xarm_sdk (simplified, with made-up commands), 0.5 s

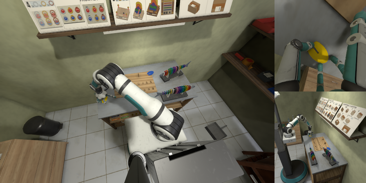R 511 408 15, -1 1 -100, -92 40 1, 67, tips 0 -41 147, 112 -36 130, 25 33 147, -25 34 147, -113 -37 129. Base. Head -14 59. Camera 8 173 896, 50 -13 -86, -24 -97 0
arm.set_servo_cartesian([510.9, 407.8, 15.1, 179.1, 0.3, -113.7])
arm.set_gripper_position(358)
arm.move_thumb(0.0, -40.7, 146.6)
arm.move_index(112.1, -36.2, 130.0)
arm.move_middle(24.7, 33.3, 146.7)
arm.move_ring(-24.5, 33.6, 146.9)
arm.move_little(-112.9, -36.6, 129.1)
base.move(0.0, 0.0, 0.0)
head.move(-13.9, 59.2)

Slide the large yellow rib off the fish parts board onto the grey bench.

arm.set_servo_cartesian([480.2, 404.7, 12.1, 178.3, -0.3, -92.9])
arm.set_gripper_position(352)
arm.move_thumb(0.0, -40.2, 146.5)
arm.move_index(114.5, -36.9, 128.0)
arm.move_middle(24.2, 33.8, 146.4)
arm.move_ring(-24.7, 33.0, 146.8)
arm.move_little(-113.3, -36.7, 129.0)
